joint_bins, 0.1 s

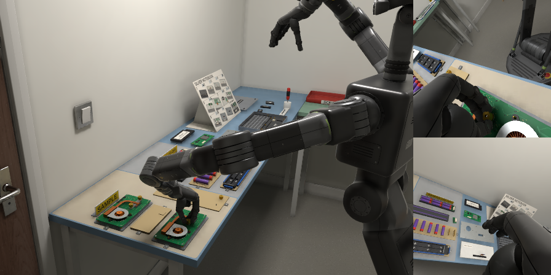R joints 128 15 -72 92 -88 108 -102, 371 7 551, 0 0 -100, 100 0 0, 96, tips 15 -12 123, 21 106 124, 4 106 125, -13 107 122, -28 104 102. L joints 70 68 -99 63 133 -77 -118, 376 465 34, 0 -1 -100, 17 98 -1, 4, tips 15 -36 124, 24 -58 126, 7 -52 124, -10 -40 61, -21 -40 55. Torso joints 386. Base. Camera -378 1147 725, 65 -66 -37, -70 -71 3

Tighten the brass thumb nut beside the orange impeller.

128 128 128 128 128 128 128 255 128 128 128 128 128 128 128 128 128 128 128 128 128 128 128 128 124 129 125 122 120 117 0 128 128 128 128 129 128 128 128 128 128 128 127 128 128 128 128 128 128 128
